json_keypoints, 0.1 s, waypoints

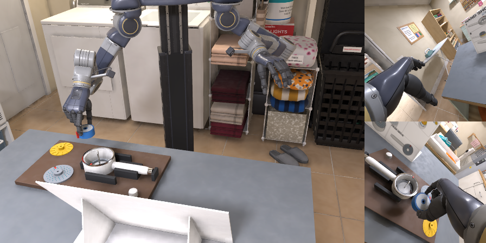R 460 -383 145, 0 0 -100, 94 -33 0, 34, tips 15 13 124, 14 80 126, 6 44 65, -10 40 58, -21 40 53. L 499 270 250, 56 10 -82, -81 -14 -57, 96, tips 15 12 123, 21 -106 124, 4 -106 125, -13 -107 122, -28 -104 102. Base. Camera 1489 -160 726, -86 10 -50, 13 99 -4
{"right": {"points": [459.9, -382.8, 265.0, 434.2, -374.1, 145.0, 485.1, -392.0, 144.9], "thumb": [15.0, 12.8, 124.5], "index": [14.5, 79.9, 125.6], "middle": [6.0, 43.7, 65.0], "ring": [-9.5, 40.3, 57.8], "little": [-21.3, 40.3, 52.7]}, "left": {"points": [431.1, 258.2, 348.0, 452.1, 261.8, 216.4, 545.7, 278.4, 283.0], "thumb": [15.0, 12.0, 123.1], "index": [21.1, -105.7, 124.2], "middle": [4.0, -106.2, 125.3], "ring": [-12.5, -106.9, 121.5], "little": [-28.1, -104.4, 102.2]}, "base": [0.0, 0.0, 0.000]}

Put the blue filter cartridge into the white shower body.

{"right": {"points": [500.2, -362.2, 265.1, 487.3, -346.8, 145.1, 512.9, -377.6, 145.1], "thumb": [16.2, 25.3, 123.4], "index": [16.2, 68.4, 124.4], "middle": [6.0, 44.7, 62.5], "ring": [-9.6, 40.4, 57.5], "little": [-20.9, 40.3, 52.7]}, "left": {"points": [430.5, 257.0, 348.3, 451.6, 261.3, 216.7, 545.2, 277.5, 283.4]}, "base": [-0.5, 0.4, 0.000]}
